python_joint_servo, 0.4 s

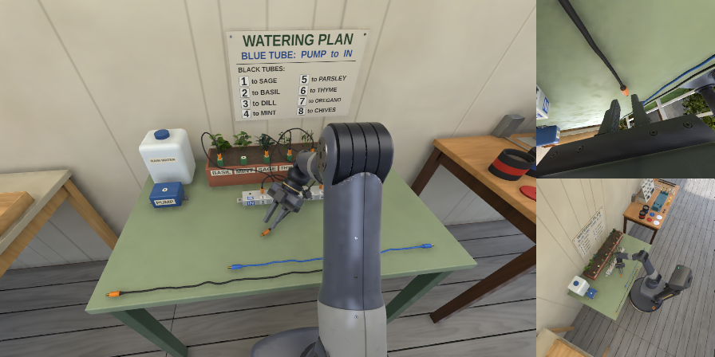R joints 3 43 81 32 89 38, 451 95 43, -44 56 -71, -79 -62 0, 22. Torso joints 375. Base. Head -6 41. Camera 25 145 609, 75 -7 -66, -10 -100 0
arm.servo_j([0.059, 0.757, 1.414, 0.558, 1.557, 0.666])
arm.gripper.move(0.022)
torso.move(0.375)
base.move(0.000, 0.000, 0.000)
head.move(-0.099, 0.720)

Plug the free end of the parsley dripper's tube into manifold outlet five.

arm.servo_j([0.042, 0.779, 1.457, 0.567, 1.497, 0.640])
